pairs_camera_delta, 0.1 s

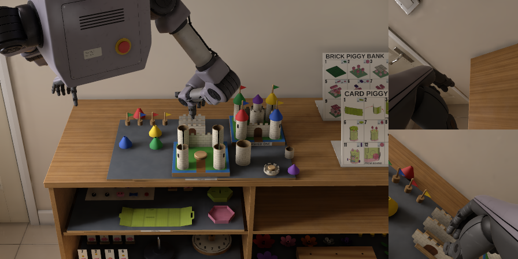R -7 -64 2280, 0 84 54, -8 -54 84, 13, tips 15 33 124, 22 61 125, 5 61 126, -11 40 66, -27 38 59. L -513 -132 2286, 1 85 52, 51 44 -74, 96, tips 15 12 123, 26 -105 124, 5 -106 125, -16 -106 122, -40 -102 103. Base. Camera 1251, -1 -86 -52

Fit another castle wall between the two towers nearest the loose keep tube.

R: position x=-6 y=-17 z=+44 rotation rx=-1.0 ry=+2.1 rz=+1.3 thumb thumb_x=+0 thumb_y=+0 thumb_z=+0 index index_x=+0 index_y=-1 index_z=+0 middle middle_x=+0 middle_y=+0 middle_z=+0 ring ring_x=+0 ring_y=+0 ring_z=+0 little little_x=+0 little_y=+0 little_z=+0 | L: position x=+0 y=+0 z=+0 rotation rx=-0.1 ry=+0.0 rz=-0.1 | base forward=+0 left=+0 turn_left=+0.0
